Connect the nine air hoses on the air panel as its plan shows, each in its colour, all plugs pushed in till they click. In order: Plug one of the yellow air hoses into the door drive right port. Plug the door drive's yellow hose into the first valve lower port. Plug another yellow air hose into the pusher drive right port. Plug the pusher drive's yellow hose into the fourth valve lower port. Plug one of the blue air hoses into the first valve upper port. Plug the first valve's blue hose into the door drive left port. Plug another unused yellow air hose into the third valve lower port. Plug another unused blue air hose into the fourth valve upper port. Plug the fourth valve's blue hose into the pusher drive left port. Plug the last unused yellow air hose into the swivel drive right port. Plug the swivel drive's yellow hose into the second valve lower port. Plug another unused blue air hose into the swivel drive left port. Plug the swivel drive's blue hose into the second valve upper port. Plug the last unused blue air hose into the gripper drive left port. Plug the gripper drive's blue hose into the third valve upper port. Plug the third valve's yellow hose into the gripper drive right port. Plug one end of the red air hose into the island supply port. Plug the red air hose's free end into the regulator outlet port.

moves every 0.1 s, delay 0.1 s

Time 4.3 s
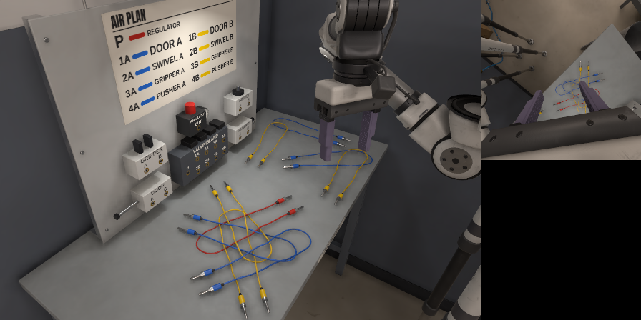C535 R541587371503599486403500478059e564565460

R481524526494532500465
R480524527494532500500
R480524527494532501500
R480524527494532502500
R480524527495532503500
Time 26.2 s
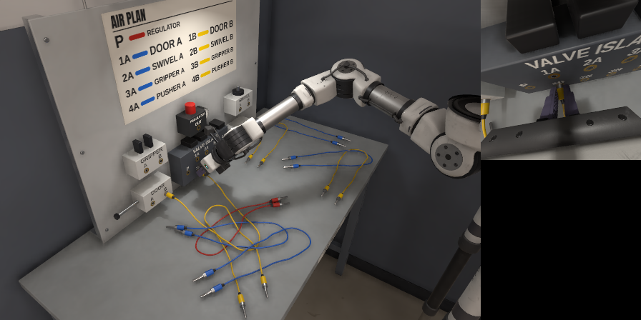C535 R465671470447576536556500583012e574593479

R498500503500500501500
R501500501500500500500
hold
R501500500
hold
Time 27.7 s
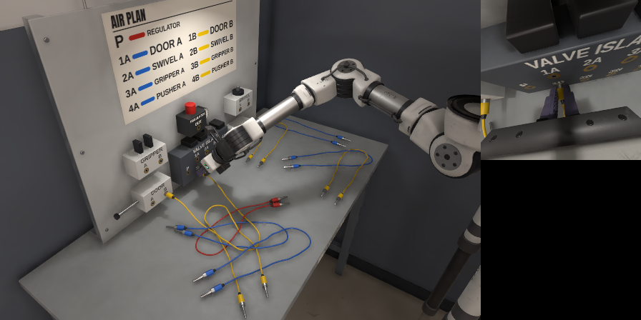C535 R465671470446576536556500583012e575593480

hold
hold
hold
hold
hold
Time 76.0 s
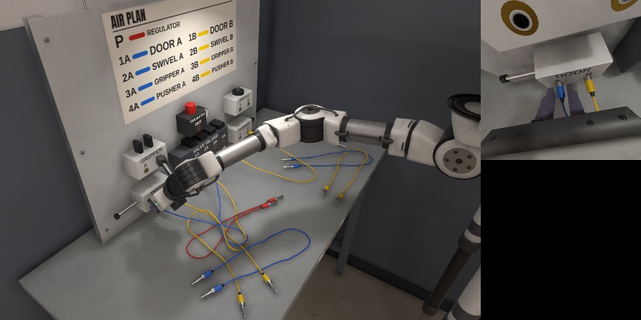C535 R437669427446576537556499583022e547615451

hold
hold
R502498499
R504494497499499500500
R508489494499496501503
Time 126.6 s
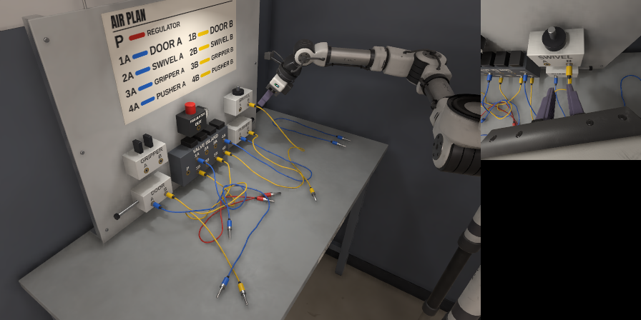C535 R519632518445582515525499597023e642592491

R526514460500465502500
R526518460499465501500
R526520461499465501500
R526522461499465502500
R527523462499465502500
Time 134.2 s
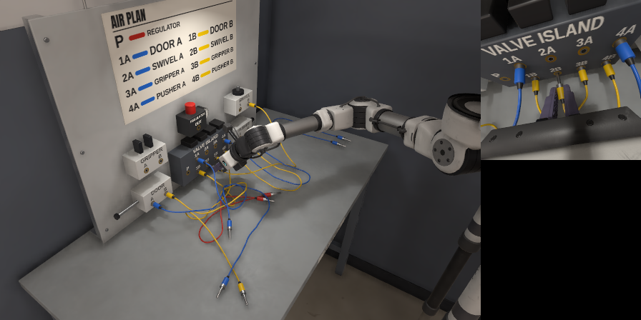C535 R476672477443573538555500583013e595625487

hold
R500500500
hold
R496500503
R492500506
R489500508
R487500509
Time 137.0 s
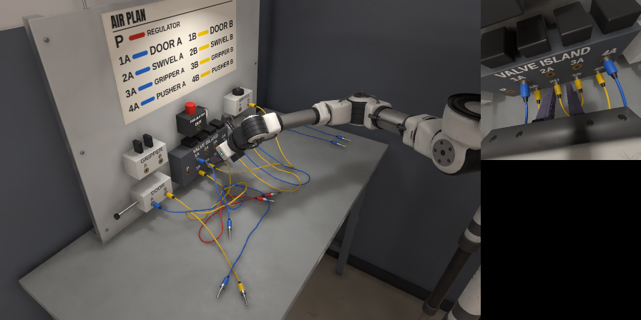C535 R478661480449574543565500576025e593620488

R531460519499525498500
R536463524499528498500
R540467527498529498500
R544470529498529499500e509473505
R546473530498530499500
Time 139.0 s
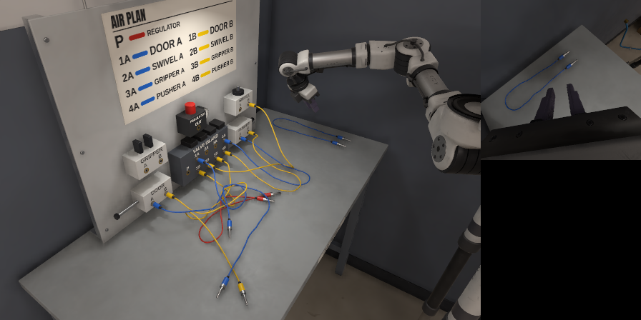C535 R570647537552582522539500408025e623581491

R536534521500528502500e503519505
R534538519500528502500e501519504
R532539518500528502500e498521504
R530539518500527501500
R528536516500525501500
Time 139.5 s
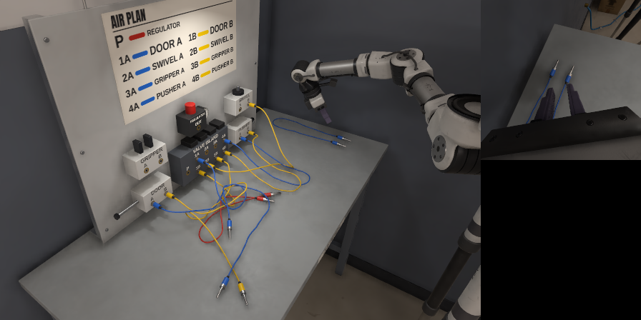C535 R588665547554584494489500401025e622593493

R523530514500521501500
R517521510501515501500
R510513506501509501500
R505506503
hold
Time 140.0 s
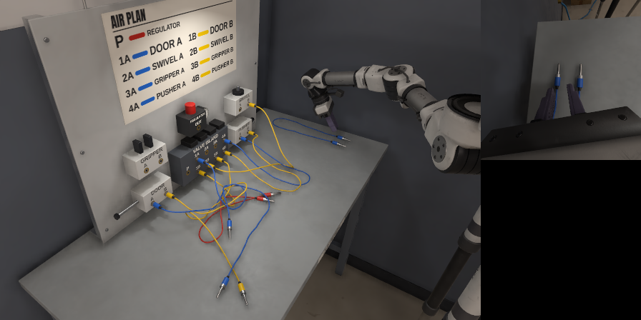C535 R596675552549585481465500406025e621602494

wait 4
R499500500
hold
R499500500
hold
hold
R505505500500498500504
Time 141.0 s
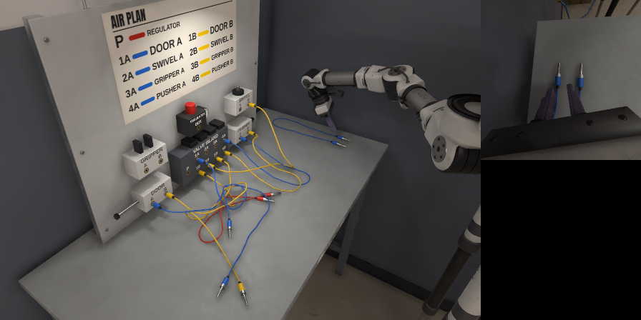C535 R596676552549585482465500406025e621602494

R510512500500496500500
R515518500500495500500
R516521499500495500500
R514518498
R509512498500498501500
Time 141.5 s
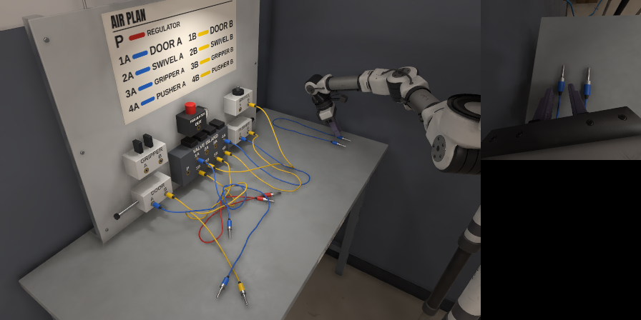C535 R602683552551585485472500404029e627604494

R504505499
R501502500500500500500
hold
R500500500500500500471
hold
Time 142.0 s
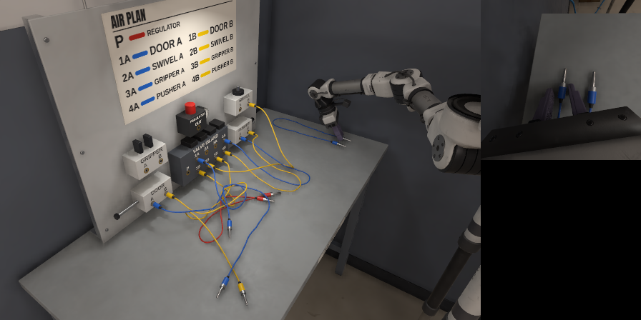C535 R603685552551585485472500404029e628605494

hold
hold
hold
hold
hold
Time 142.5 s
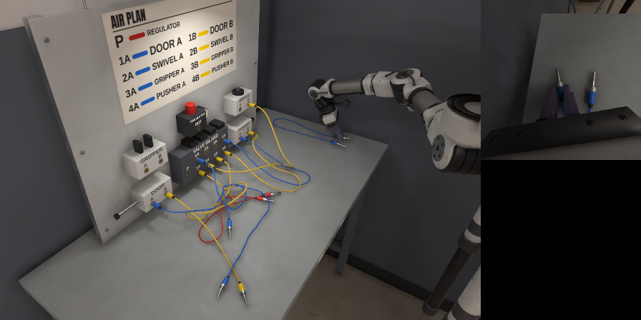C535 R603685552550585486473500404013e628605494

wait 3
R499496500500499500500
R498490500500498500500
R496481499500493500500
R492474497500486500500
R487468495500479500500
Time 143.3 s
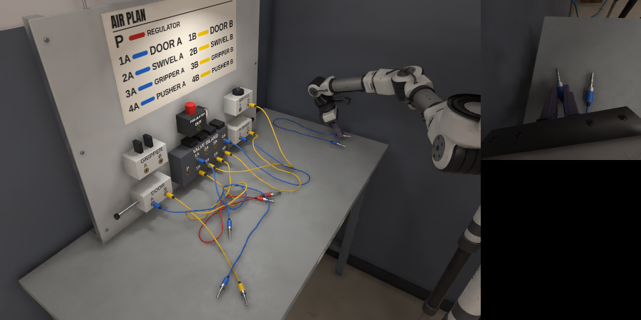C535 R602680551551585489480500402013e630599494

R481465493500473500500
R476465492500469500500
R472467490500468500500
R469469489500468500500
R468470488500467500500
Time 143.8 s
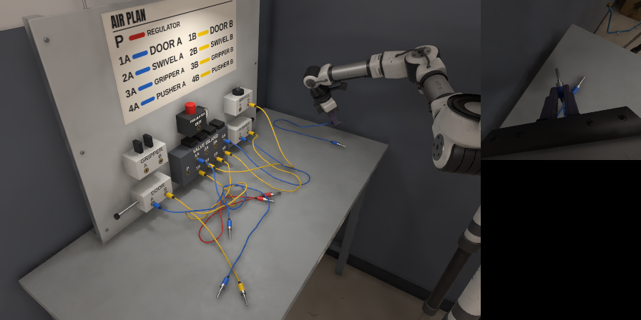C535 R590663547550585516530500405013e634582491

R467471487500467500500e506478493
R467471487500467500500e510489495
R466472487500467500500e511494496
R465474487500467500500e512501498
R462477485501467500500e508501499
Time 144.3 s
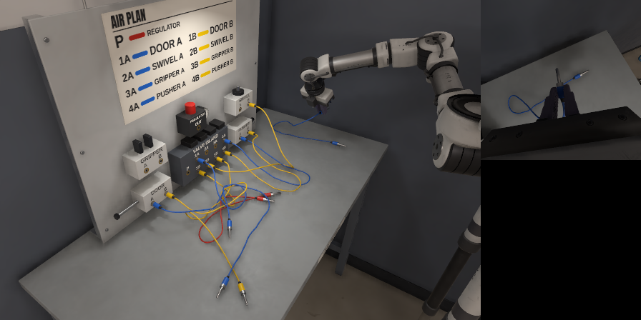C535 R573648540533585542579500438013e638576488

R461480484501467500500
R459484482500467500500
R458486481500467500500e503508502
R456488480500467501500e502514504
R456490480500467501500e500509503
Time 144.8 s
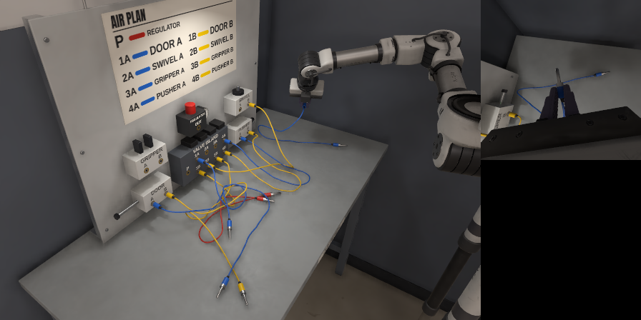C535 R552639531504584553600499493013e639578489

R456490479500467501500e496503502
R456490478500467500500e494505503
R457491479500467500500e493506503
R457494480500467501500
R457501482500468501500
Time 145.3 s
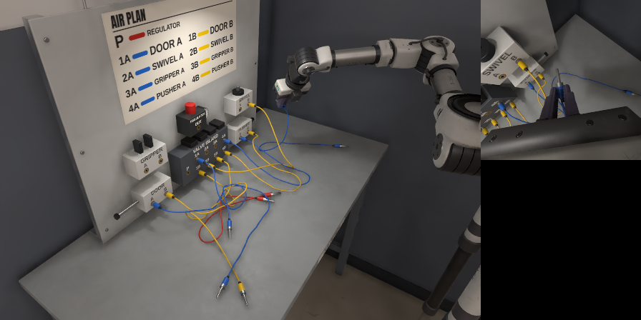C535 R527634519471584545583500555013e635580490

R459507484500470501500
R465512491500476501500
R472514496500483500500
R480511501500490500500
R488507503
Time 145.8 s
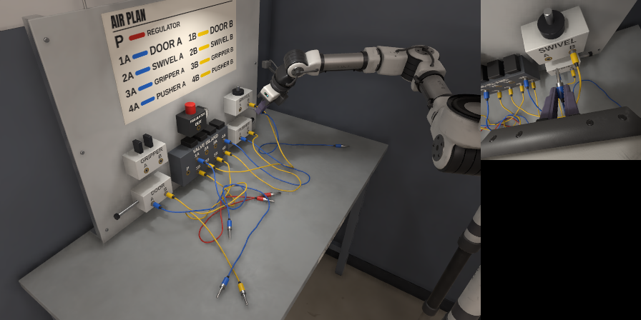C535 R511638514456584531558500582013e627588493

R495503502500499501500
hold
R500500500
hold
hold
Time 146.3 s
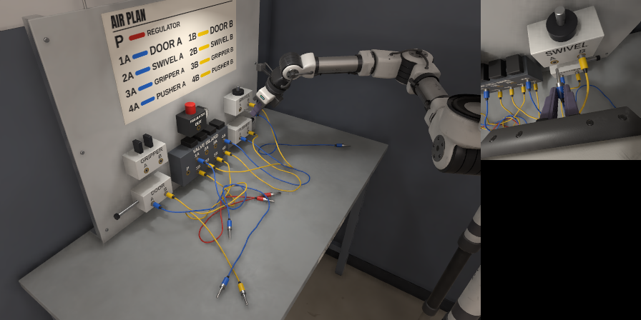C535 R509640515455584530556500583013e627589493

R495500503
R491500505
R489501506
R490500506
R490500507
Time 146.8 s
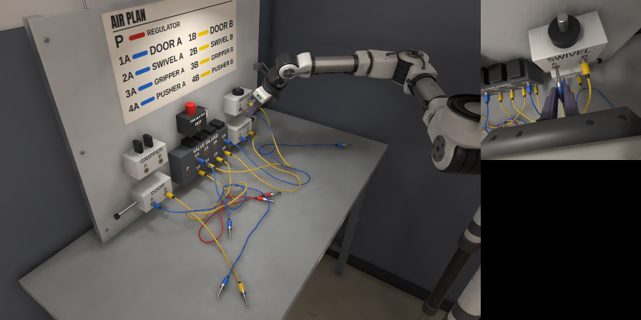C535 R506640517455584530556500583013e622590493

R488500509
R488500509
R487500510
R488500509
R489500509
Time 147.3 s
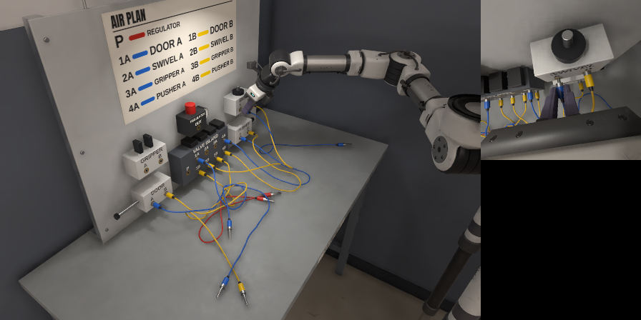C535 R500640520456585529556500583013e616590493

R493500506
hold
R494501505502500502500
hold
hold
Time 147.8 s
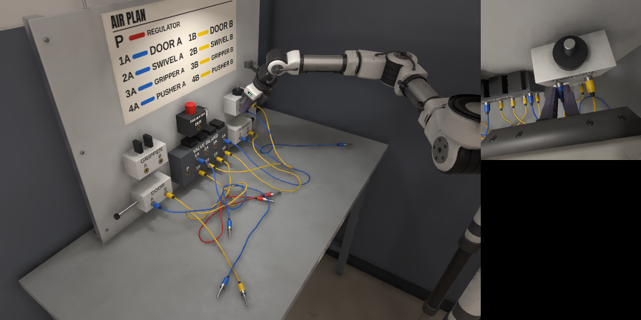C535 R500640521456585529556500583013e615590493

hold
hold
R498501502501500501500
R501500500
R502500499500500500500
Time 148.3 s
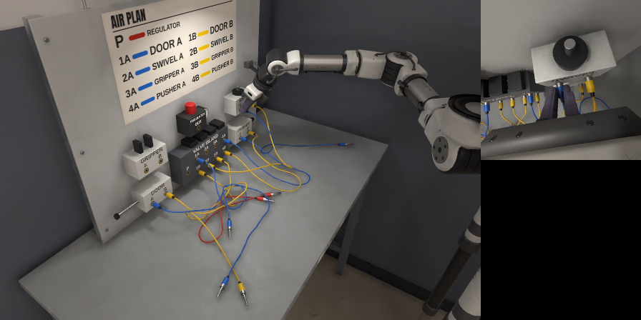C535 R500640521456585530556500583013e616590493

hold
hold
hold
hold
hold
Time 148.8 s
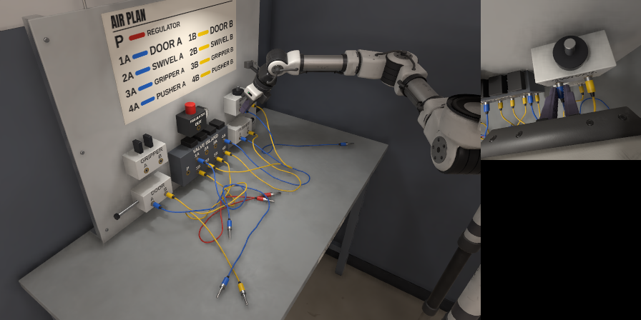C535 R500640521456585530556500583013e616590493

hold
hold
hold
hold
hold
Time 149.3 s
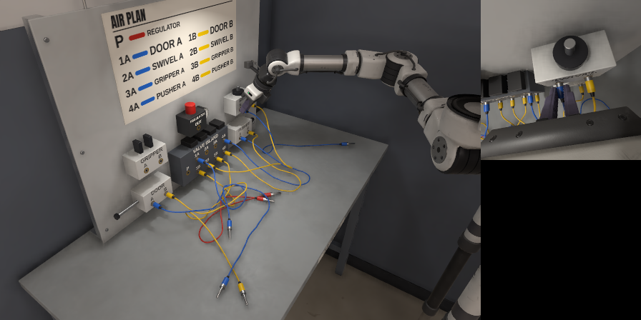C535 R500640521456585530556500583013e616590493

hold
hold
hold
hold
hold
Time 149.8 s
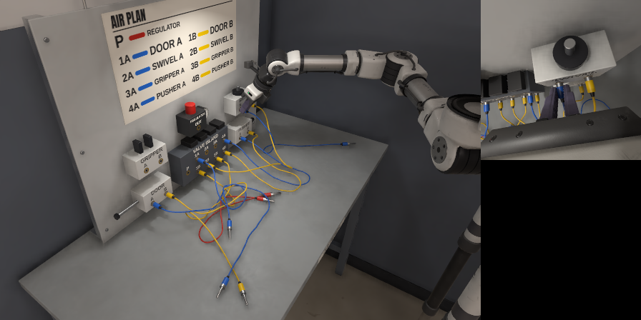C535 R500640521456585530556500583013e616590493

hold
hold
hold
hold
hold
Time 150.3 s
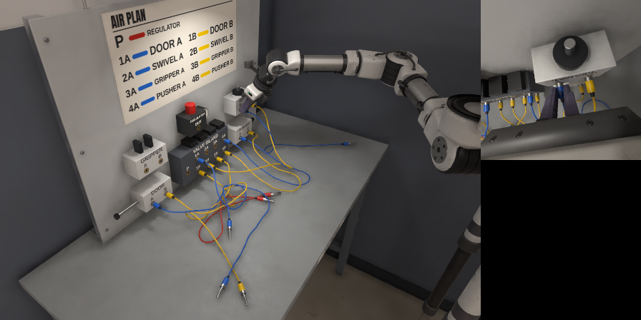C535 R500640521456585530556500583013e616590493

hold
hold
hold
hold
hold
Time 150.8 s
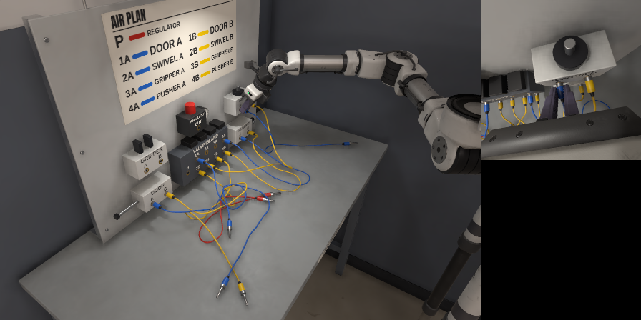C535 R500640521456585530556500583013e616590493

hold
hold
hold
hold
hold
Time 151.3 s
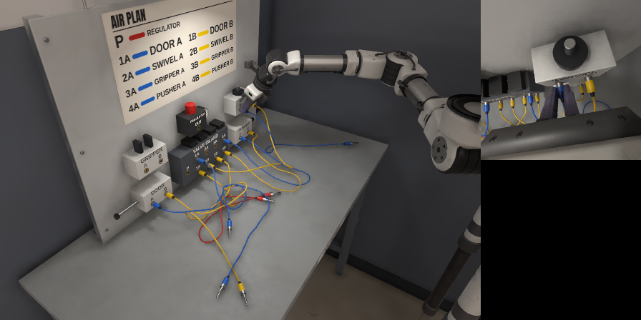C535 R500640521456585530556500583013e616590493

hold
hold
hold
hold
hold
